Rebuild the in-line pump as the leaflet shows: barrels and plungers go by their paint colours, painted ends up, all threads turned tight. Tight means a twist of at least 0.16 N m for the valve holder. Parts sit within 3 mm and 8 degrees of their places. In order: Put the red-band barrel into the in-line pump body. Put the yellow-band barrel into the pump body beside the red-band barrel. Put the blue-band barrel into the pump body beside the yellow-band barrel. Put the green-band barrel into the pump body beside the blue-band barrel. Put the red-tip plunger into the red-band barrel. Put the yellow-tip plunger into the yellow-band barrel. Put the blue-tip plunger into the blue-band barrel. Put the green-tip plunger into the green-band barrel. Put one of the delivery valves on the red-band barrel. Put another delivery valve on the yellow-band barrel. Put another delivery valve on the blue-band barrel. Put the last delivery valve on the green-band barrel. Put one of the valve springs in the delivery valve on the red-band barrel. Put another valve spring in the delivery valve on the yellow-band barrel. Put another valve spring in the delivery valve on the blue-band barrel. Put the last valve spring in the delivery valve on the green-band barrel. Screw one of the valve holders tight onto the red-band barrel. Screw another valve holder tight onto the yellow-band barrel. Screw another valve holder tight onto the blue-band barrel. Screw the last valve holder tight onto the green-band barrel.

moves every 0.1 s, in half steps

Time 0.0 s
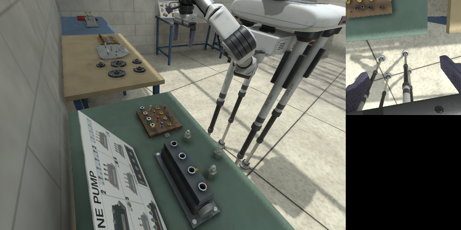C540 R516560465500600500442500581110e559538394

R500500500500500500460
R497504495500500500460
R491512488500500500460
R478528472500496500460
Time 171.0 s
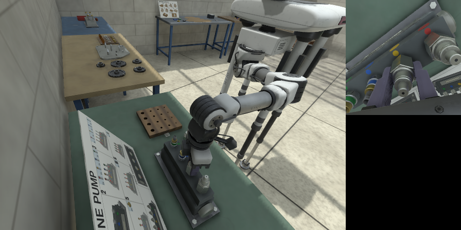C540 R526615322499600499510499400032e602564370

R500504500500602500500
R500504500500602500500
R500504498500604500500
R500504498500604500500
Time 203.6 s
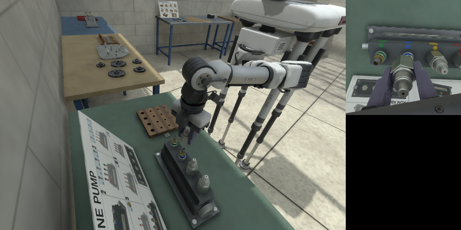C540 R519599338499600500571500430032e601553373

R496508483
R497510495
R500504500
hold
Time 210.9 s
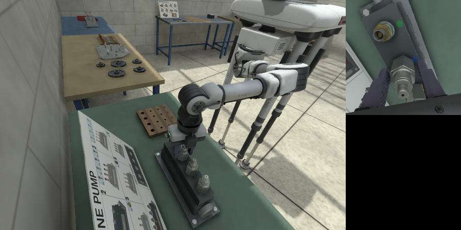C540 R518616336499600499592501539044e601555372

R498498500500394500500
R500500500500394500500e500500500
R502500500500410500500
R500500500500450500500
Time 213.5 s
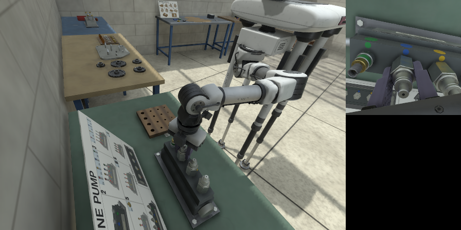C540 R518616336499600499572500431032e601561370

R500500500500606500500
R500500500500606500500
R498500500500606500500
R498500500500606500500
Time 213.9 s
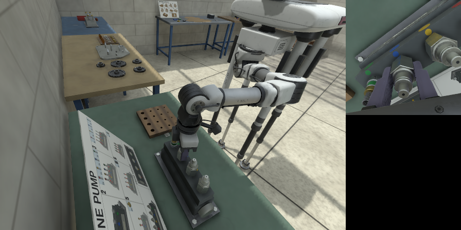C540 R518616336499600499501499400032e601564370

R498500500500606500500
R498500500500606500500
R500500500500608500500
R500500500500608500500
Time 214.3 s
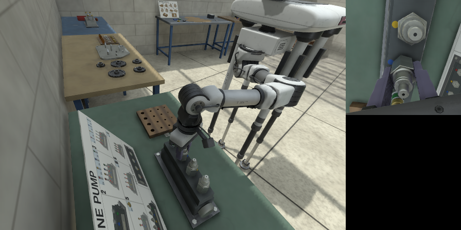C540 R518616336499600499429499430032e601567369

R500500502500606500500
R498500502500606500500
R498500502500606500500
R500500500500606500500
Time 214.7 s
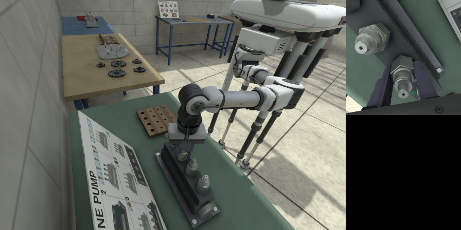C540 R518616336499600499400499492032e601569369

R500500500500608500500
R500500502500608500500
R500500502500604500500
R500500502500570500500
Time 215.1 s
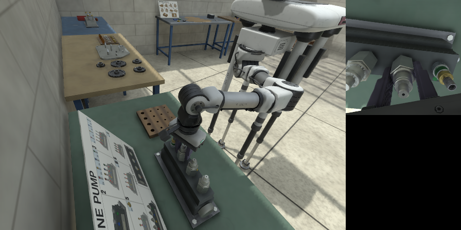C540 R518616336499600499425500566032e601570369

R500500500500528500500
hold
hold
R500500502500500500512
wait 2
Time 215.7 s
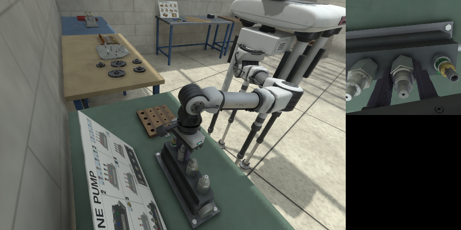C540 R518616336499600499441500581032e601571369

hold
hold
hold
R500500498500496500500
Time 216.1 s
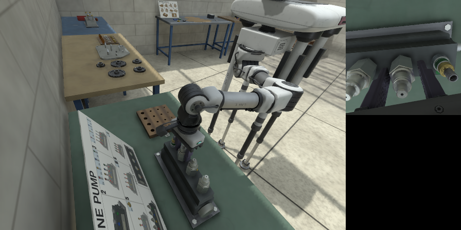C540 R518616336499600499442500581044e601571369

R500500498500464500500
R500500500500422500500
R500500500500398500500e498500500
R500500500500394500500
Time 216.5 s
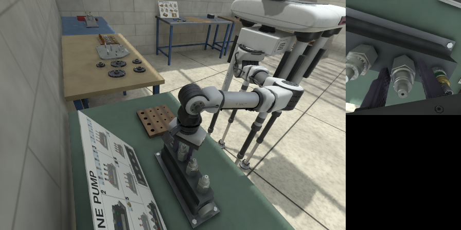C540 R518616336499600499410500544044e601570369

R500500500500394500500
R500500500500392500500
R500500500500392500500
R500500500500394500500
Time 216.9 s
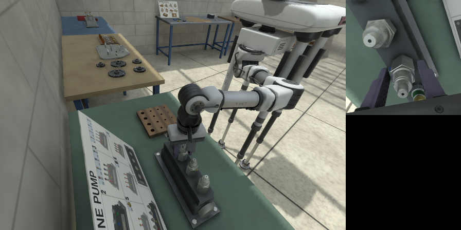C540 R518616336499600499406499466044e601569369

R500500500500394500500
R500500500500392500500
R500500500500392500500
R500500500500394500500
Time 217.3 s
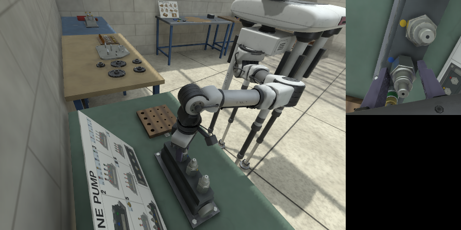C540 R518616336500600499460499408044e601566369

R500500500500394500500
R500500500500392500500
R500500500500392500500
R500500500500394500500
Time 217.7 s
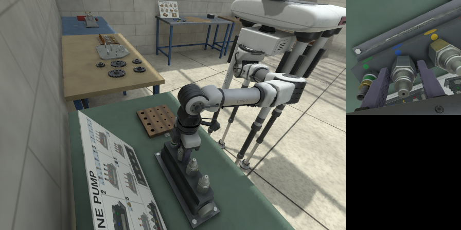C540 R518616336500600500538500408044e601564370

R500500500500394500500
R500500500500394500500
R500500500500394500500
R500500500500392500500
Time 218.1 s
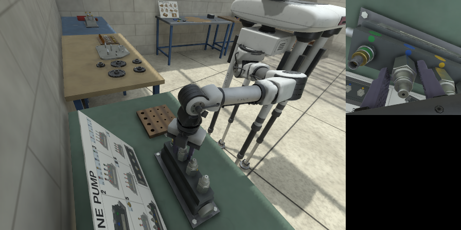C540 R518616336499600500593501463044e601561371

R500500500500392500500
R500500500498394500500
R500500500500394498500
R500500500500394500500
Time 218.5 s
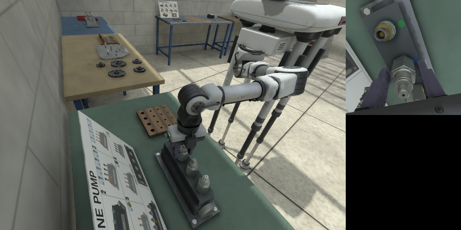C540 R518616336500600500591501542044e600557372

R500500500500392500500
R502498500500396500500
R500498500500430500500
R500500500500472500500
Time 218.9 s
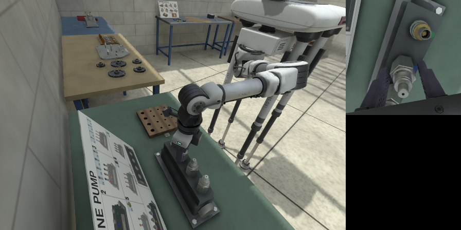C540 R518616336499600499546501589044e600553373

hold
hold
R500500500500500500476
hold
hold
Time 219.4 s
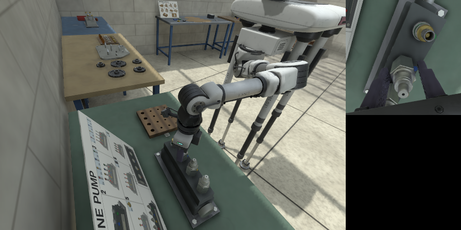C540 R518616336499600499540501591044e600553373

hold
hold
hold
R500500500500504500500
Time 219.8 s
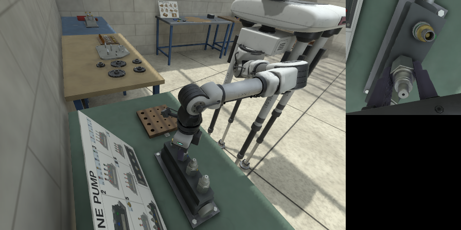C540 R518616336499600499541501591032e600553373

R500500500500536500500
R500500500500578500500
R500500500500602500500
R500500500500606500500
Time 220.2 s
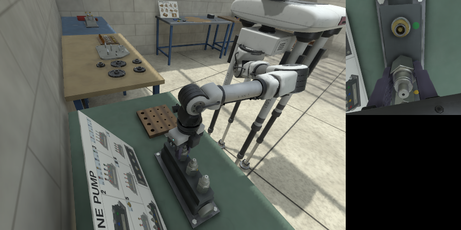C540 R518616336499600499579501562032e601556372

R500500500500606500500
R500500500500608500500
R500500500500608500500
R500500500500606500500
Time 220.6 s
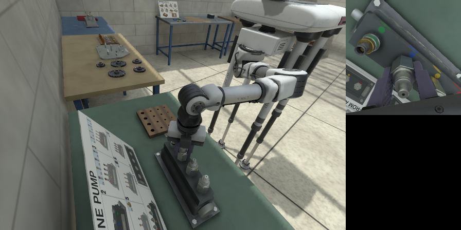C540 R518616336499600499599501486032e601559371

R500500500500606500500
R500500500500608500500
R500500500500608500500
R500500500500606500500
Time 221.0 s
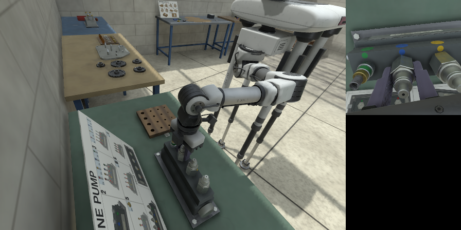C540 R518617336499600499550500413032e601563370

R500500500500606500500
R500500500500608500500
R500500500500608500500
R500500500500606500500
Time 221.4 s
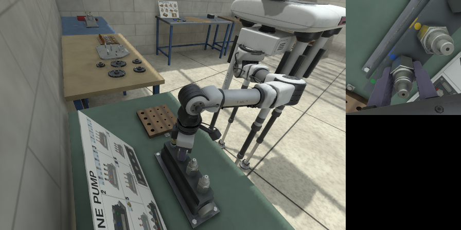C540 R518617336499600499482499402032e601565370

R500500500500606500500
R500500500500608500500
R500500500500608500500
R500500500500606500500
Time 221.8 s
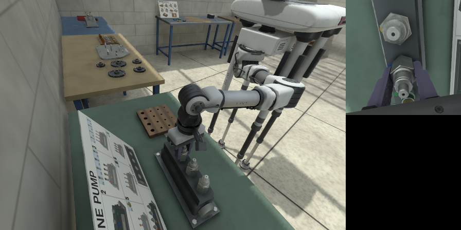C540 R518617336499600499412499453032e601568369

R500500502500606500500
R500500502500608500500
R500500500500608500500
R500500500500608500500
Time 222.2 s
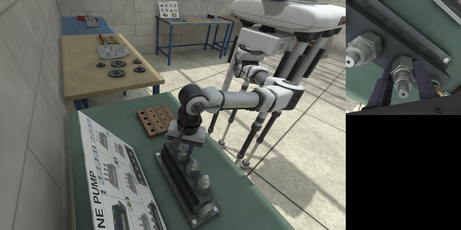C540 R518617336499600499405499532032e601569369

R500500500500606500500
R500500500500604500500
R500500500500572500500
hold
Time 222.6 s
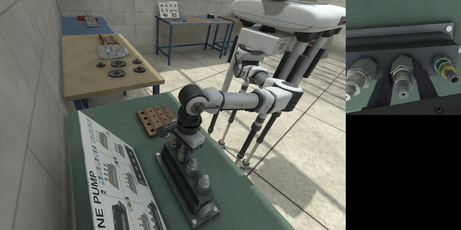C540 R518617336499600499439500580032e601571369

R500500500500506500500
hold
hold
R500500500500498500512
hold
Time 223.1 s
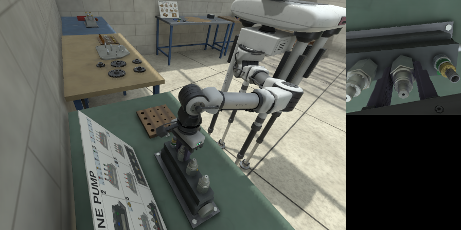C540 R518617336499600499441500581032e601571369

hold
hold
hold
hold
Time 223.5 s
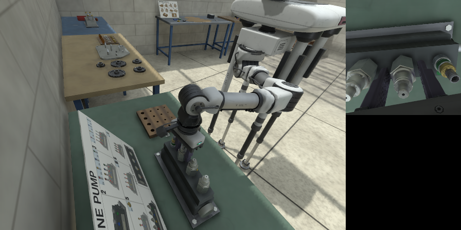C540 R518617336499600499441500581044e601571369

R500500500500498500500
R500500500500464500500
R500500500500422500500
R500500500500400500500e498498500
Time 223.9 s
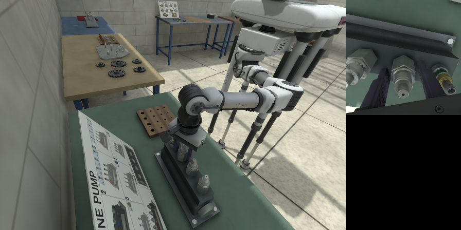C540 R518617336499600499421500561044e601570369

R500500500500394500500
R500500500500392500500
R500500500500392500500
R500500500500394500500
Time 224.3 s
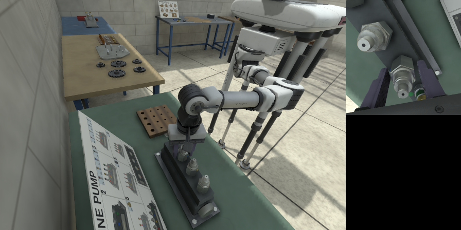C540 R518617336499600499403499475044e601569369

R500500500500394500500
R500500500500394500500
R500500500500392500500
R500500500500392500500
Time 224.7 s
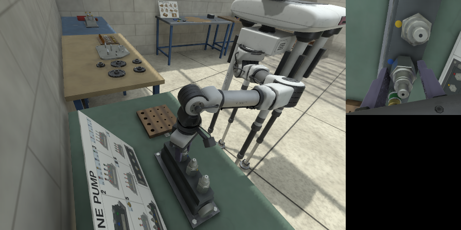C540 R518617336500600499451499413044e601567369

R500500500500394500500
R500500500500394500500
R500500500500392500500
R500500500500392500500
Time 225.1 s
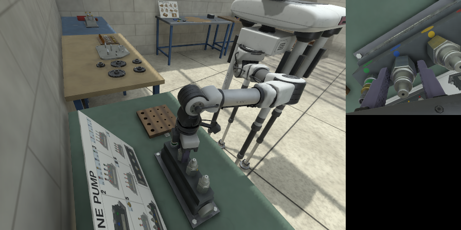C540 R518617336500600500529500404044e601565370

R500500500500394500500
R500500500500394500500
R500500500500394500500
R500500500498394500500
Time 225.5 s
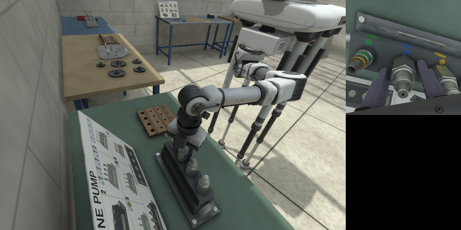C540 R518617336499600500589500454044e601562370

R500500500498392500500
R500500502500392500500
R500500500500394500500
R500500500500394500500e500492502
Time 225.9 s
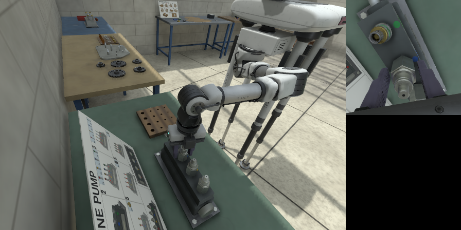C540 R518617336500600499595501532044e601558371

R500498500500394500500
R500498500500394500500
R500500500500396500500
R500502500500428500500
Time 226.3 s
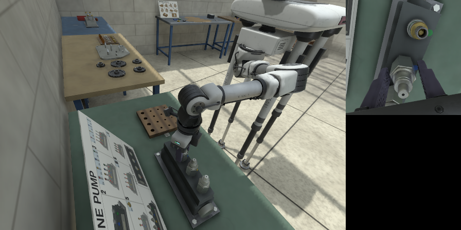C540 R518617336499600499546501589044e600555372

R500500500500472500500
hold
R500500500500500500500
hold
R500500500500500500476
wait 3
